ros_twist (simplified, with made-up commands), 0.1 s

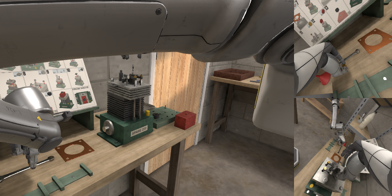R 613 -24 357, 0 0 -100, 1 100 0, 61, tips 12 12 134, 25 90 136, 7 90 136, -11 44 72. L 607 375 57, 0 0 -100, -100 1 0, 2, tips 16 -38 134, 17 -63 136, 7 -48 69, -11 -46 62. Base. Camera 42 512 422, 64 -71 -29, -73 -68 6

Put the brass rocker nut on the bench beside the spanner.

right_twist: {linear: {x: 0.000, y: 0.000, z: 0.000}, angular: {x: -0.03, y: 0.03, z: 0.01}}
right_gripper: {position: 0.061}
right_thumb: {thumb_x: 0.000, thumb_y: 0.000, thumb_z: 0.000}
right_index: {index_x: 0.000, index_y: 0.000, index_z: 0.000}
right_middle: {middle_x: 0.000, middle_y: 0.000, middle_z: 0.000}
right_ring: {ring_x: 0.000, ring_y: 0.000, ring_z: 0.000}
left_twist: {linear: {x: 0.000, y: -0.002, z: -0.093}, angular: {x: 0.00, y: 0.00, z: 0.00}}
left_gripper: {position: 0.000}
left_thumb: {thumb_x: 0.000, thumb_y: 0.000, thumb_z: 0.000}
left_index: {index_x: 0.000, index_y: 0.000, index_z: 0.000}
left_middle: {middle_x: 0.002, middle_y: 0.001, middle_z: 0.010}
left_ring: {ring_x: 0.000, ring_y: 0.000, ring_z: 0.000}
cmd_vel: {linear: {x: 0.000, y: 0.000}, angular: {z: 0.00}}
